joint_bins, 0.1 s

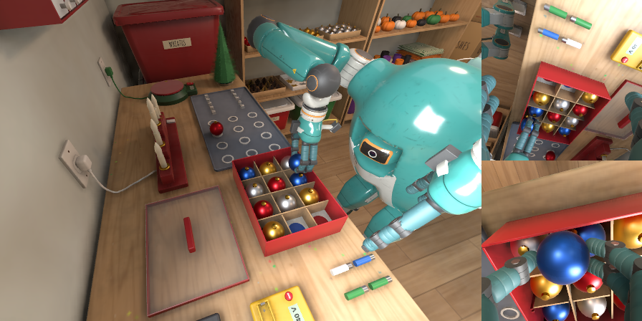R joints 132 53 -80 126 103 -83 21, 371 -35 83, 11 0 -99, 16 99 2, 45, tips 0 -31 145, 12 31 147, -12 31 146. L joints 39 132 12 118 -36 77 57, 370 252 221, 9 -24 -97, 95 33 1, 126, tips 0 75 145, 12 -74 147, -12 -74 147. Torso joints 383. Base. Camera 655 364 534, -20 -70 -69, -95 30 -4

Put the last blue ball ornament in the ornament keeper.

129 128 129 127 130 127 127 62 128 128 128 128 128 128 128 128 128 128 128 128 128 128 128 128 255 128 128 128 128 128 128 128 128 128 128 128 128 128
